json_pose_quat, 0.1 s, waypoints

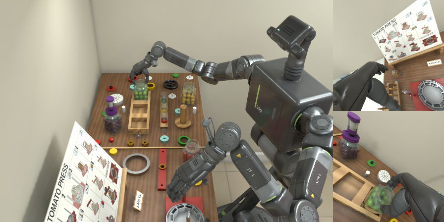R 385 -683 131, 0 0 -100, 94 -35 0, 45, tips 15 14 125, 24 74 126, 6 73 125, -10 43 56, -22 42 51. L 494 223 345, 0 0 -100, -100 0 0, 96, tips 15 12 123, 21 -106 124, 4 -106 125, -13 -107 122, -28 -104 102. Base. Camera 793 828 1191, -27 -73 -63, -94 35 0
{"right": {"position": [0.385, -0.683, 0.131], "rotation": [0.002, -0.821, -0.571, -0.001], "gripper": 0.045, "thumb": [0.015, 0.014, 0.125], "index": [0.024, 0.074, 0.126], "middle": [0.006, 0.073, 0.125], "ring": [-0.010, 0.043, 0.056], "little": [-0.022, 0.042, 0.051]}, "left": {"position": [0.494, 0.223, 0.345], "rotation": [0.001, 0.707, -0.707, -0.001], "gripper": 0.096, "thumb": [0.015, 0.012, 0.123], "index": [0.021, -0.106, 0.124], "middle": [0.004, -0.106, 0.125], "ring": [-0.013, -0.107, 0.122], "little": [-0.028, -0.104, 0.102]}, "base": [0.000, 0.000, 0.000]}

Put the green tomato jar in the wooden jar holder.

{"right": {"position": [0.384, -0.682, 0.130], "rotation": [0.001, -0.825, -0.566, -0.001], "gripper": 0.040, "thumb": [0.015, 0.013, 0.125], "index": [0.024, 0.075, 0.126], "middle": [0.006, 0.074, 0.125], "little": [-0.021, 0.040, 0.053]}, "left": {"position": [0.494, 0.224, 0.345], "rotation": [0.001, 0.707, -0.707, 0.000]}, "base": [0.000, 0.001, 0.000]}
